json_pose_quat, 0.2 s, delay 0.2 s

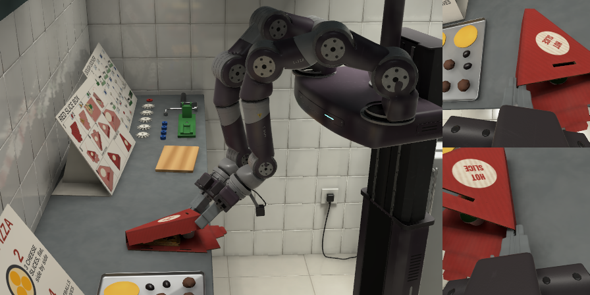R 469 -129 922, 76 21 -62, 27 -96 1, 2. L 489 32 988, 72 -9 -69, -43 -84 -34, 2. Base. Camera 918 1355 1824, -31 -86 -41, -94 34 0
{"right": {"position": [0.469, -0.129, 0.922], "rotation": [0.057, -0.891, -0.124, -0.433], "gripper": 0.002}, "left": {"position": [0.489, 0.032, 0.988], "rotation": [0.071, -0.876, 0.275, -0.389], "gripper": 0.002}, "base": [0.000, 0.000, 0.000]}

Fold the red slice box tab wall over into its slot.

{"right": {"position": [0.470, -0.129, 0.922], "rotation": [0.057, -0.891, -0.123, -0.433], "gripper": 0.000}, "left": {"position": [0.487, 0.037, 0.949], "rotation": [-0.070, -0.891, 0.197, -0.404], "gripper": 0.000}}
